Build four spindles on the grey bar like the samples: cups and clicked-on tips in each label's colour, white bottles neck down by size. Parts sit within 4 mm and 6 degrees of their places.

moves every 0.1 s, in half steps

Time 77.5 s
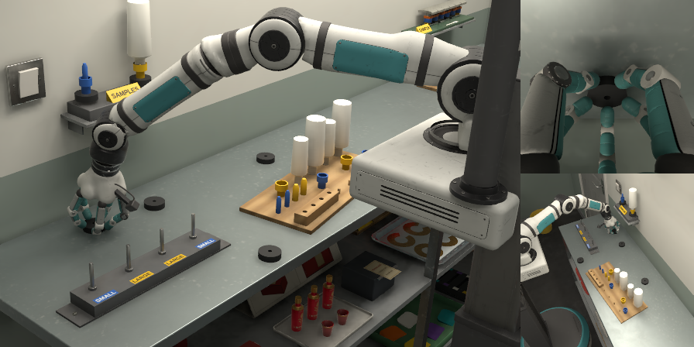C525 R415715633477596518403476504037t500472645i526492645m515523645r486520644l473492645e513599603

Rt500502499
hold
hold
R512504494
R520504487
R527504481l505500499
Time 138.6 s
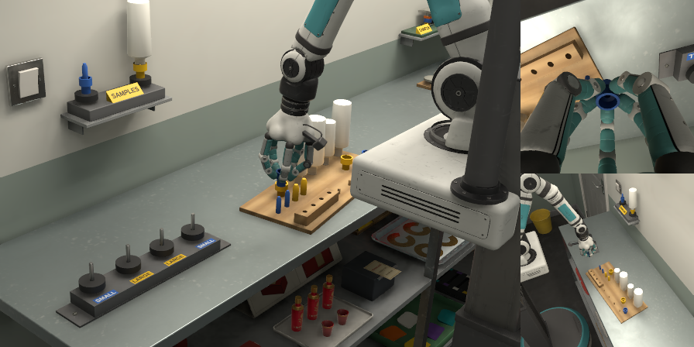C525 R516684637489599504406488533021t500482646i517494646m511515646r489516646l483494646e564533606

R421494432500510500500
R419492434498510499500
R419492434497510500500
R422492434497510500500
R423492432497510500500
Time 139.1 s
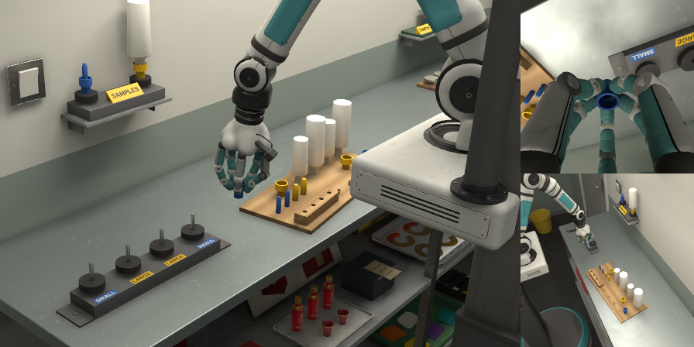C525 R493682618491599505410489542021t500482646i517494646m511515646r489516646l483494646e554536597

R422494434500508500500
R422494434500508500500
R421492432497510500500
R422492434497510500500
R422492434500508500500
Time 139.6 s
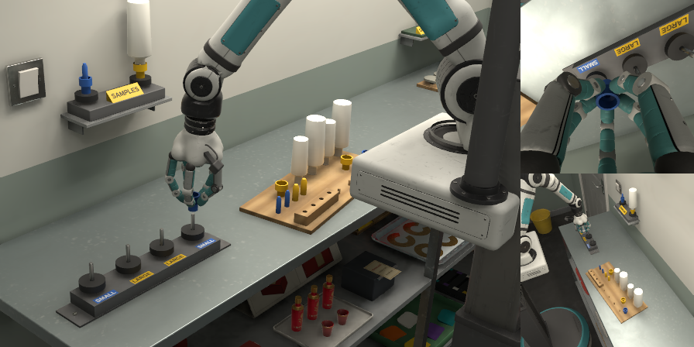C525 R470681599492600505414491550021t500482646i517494646m511515646r489516646l483494646e543542589

R422492434500508500500
R423492432497510500500
R423492432497510500500
R422494434500510500500t500521487i475511483l527512480
R422496434500514500500
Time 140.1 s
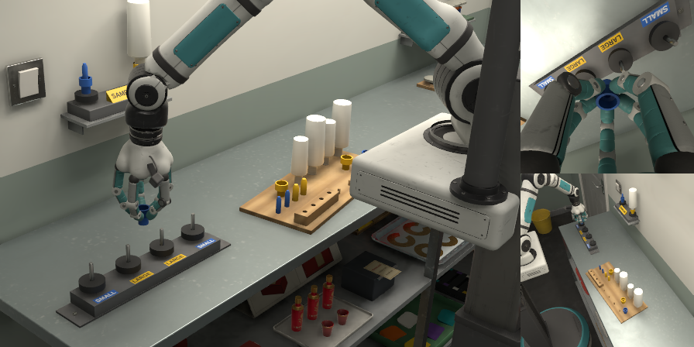C525 R448679580494600506419492558021t500482646i517494646m511515646r489516646l483494646e532553580

R424498435498516499500
R429508439498510499500
R435522443
R455538461
R477544478
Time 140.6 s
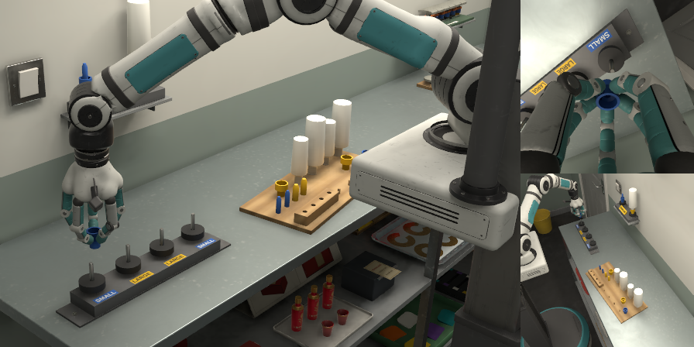C525 R429685564496600506423493564021t500482646i517494646m511515646r489516646l483494646e520572573

R493528492
R502510501
R503500502
hold
hold
hold
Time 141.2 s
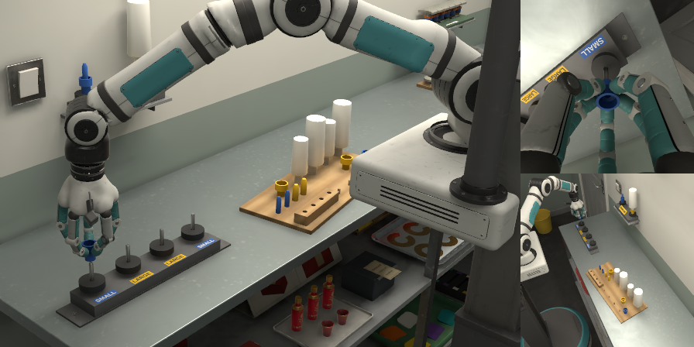C525 R427689563495600505423493564021t500482646i517494646m511515646r489516646l483494646e518575572

hold
R504496501
R506496502
hold
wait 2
R503500500
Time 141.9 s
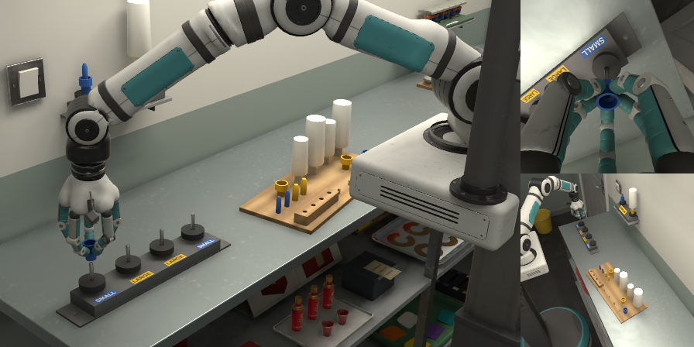C525 R428689564495600505423493564021t500482646i517494646m511515646r489516646l483494646e519575572

R503504500
R503508500
R503508500
R503508500
R503508500
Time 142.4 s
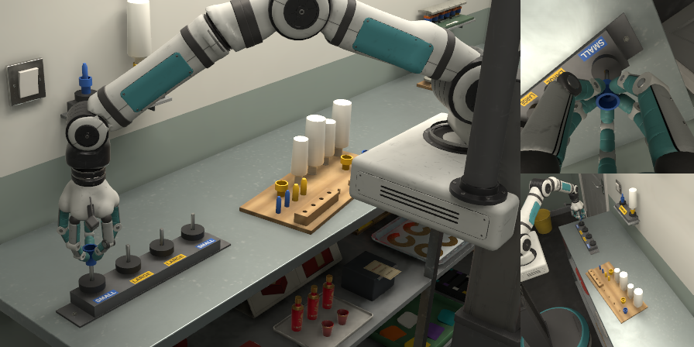C525 R428692563495600505423493564021t500482646i517494646m511515646r489516646l483494646e518576572

R503510500
R503510500i476512483r514474481l527513480
R503508500
R502506501
R502508501
